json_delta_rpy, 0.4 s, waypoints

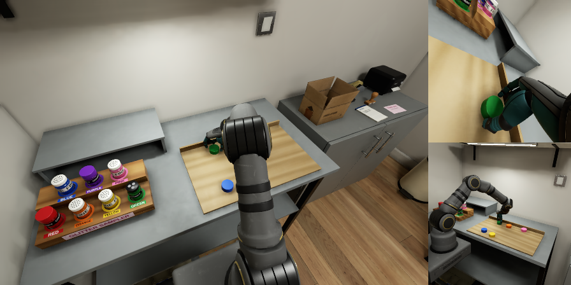R 543 -87 880, 0 0 -100, 64 77 0, 34, tips 13 7 104, 13 71 105, 6 36 63. Base. Camera 15 128 1485, 65 -27 -71, -38 -93 0

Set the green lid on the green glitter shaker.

{"arm": {"position": {"x": -0.8, "y": 3.5, "z": 2.3}, "grip": 0.13, "thumb": {"thumb_x": 0.0, "thumb_y": 8.4, "thumb_z": -0.3}, "index": {"index_x": 0.0, "index_y": -12.3, "index_z": 0.0}, "middle": {"middle_x": 0.0, "middle_y": 0.0, "middle_z": 0.1}}}
